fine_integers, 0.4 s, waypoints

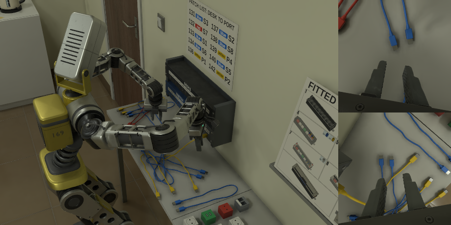R 464 -288 204, 12 -9 -99, -65 -76 0, 28. L 444 102 106, 11 20 -97, 86 -51 0, 28. Base. Camera -209 -1341 1245, 37 73 -57, 89 -45 0
46354,-28844,20436,28941,-10676,2190,2783,44363,10187,10568,-26134,-14941,-3013,2805,0,0,0

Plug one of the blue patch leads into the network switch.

44172,-32684,19538,27710,-15922,-1638,2783,45168,1953,8271,-25762,-11047,-7936,2804,-1,-2,-2
